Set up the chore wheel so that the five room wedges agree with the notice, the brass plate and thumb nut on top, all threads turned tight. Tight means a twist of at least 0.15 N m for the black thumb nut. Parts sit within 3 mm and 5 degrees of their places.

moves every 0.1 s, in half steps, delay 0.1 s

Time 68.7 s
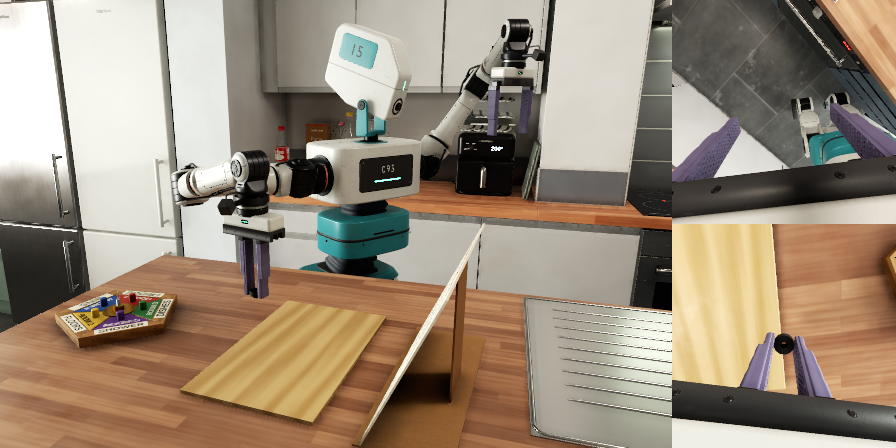C515 R452606503500600500417501556027e408558561 L617533614500600500419500441128e613498682

R377494511e468486560
R378496512e475492552
R379498510e481492546
R379500510e486492538
R378502509
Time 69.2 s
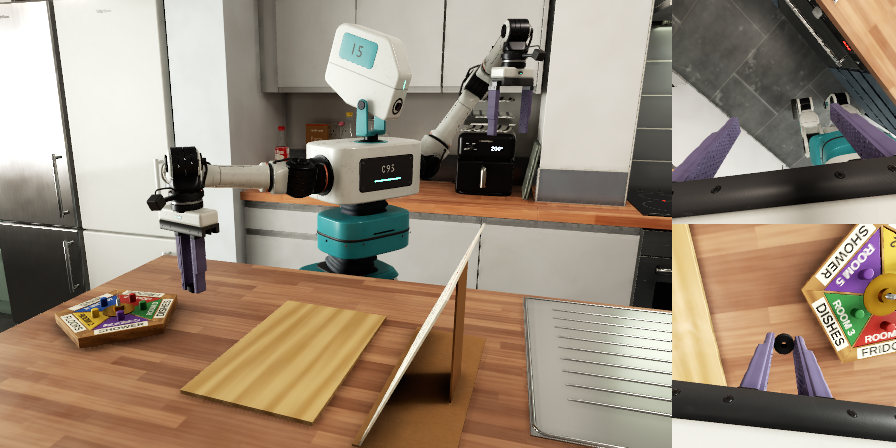C515 R419604506501600500417501556027e400554577 L617532614500600500419500441128e613498682

R379502510
R380508513
R388512510
R415514507
R450516504
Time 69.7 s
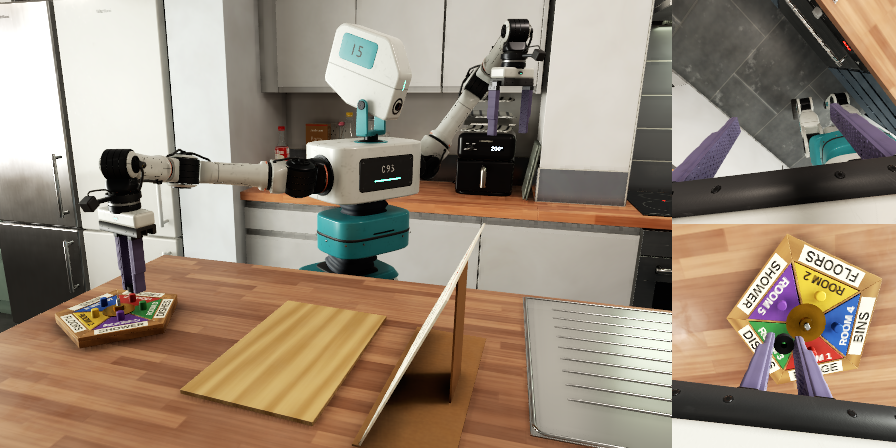C515 R387606509501600500417501556027e398553582 L617532614500600500419500441128e613498682

R477510501
hold
hold
hold
R503504499
